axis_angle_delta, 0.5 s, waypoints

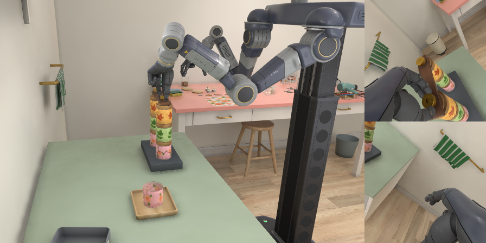R 307 -418 1058, 0 0 -100, 100 0 0, 96, tips 15 -12 123, 23 106 124, 6 106 125, -10 40 66, -22 39 60. L 581 56 1074, 0 0 -100, -12 99 0, 22, tips 15 -28 124, 24 -65 125, 6 -66 125, -9 -40 63, -21 -39 57. Base. Camera 838 1118 1344, -28 -91 -32, -96 28 3

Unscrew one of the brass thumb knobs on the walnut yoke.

right position: 0.0 0.0 0.0; rotation: -1.00 -0.07 -0.04 0.1; thumb: 0.0 0.0 0.0; index: 0.0 0.0 0.0; middle: 0.0 0.0 0.0; ring: 0.0 0.0 0.0; little: 0.0 0.0 0.0
left position: 0.1 -0.1 -0.1; rotation: 0.00 0.00 1.00 63.0; gripper: 0.7; thumb: 0.1 -1.3 -0.3; index: -0.1 0.6 -0.1; middle: 0.0 0.6 -0.2; ring: -0.1 0.0 -0.5; little: 0.0 -0.1 -0.4
base: 0.0 0.0 0.0
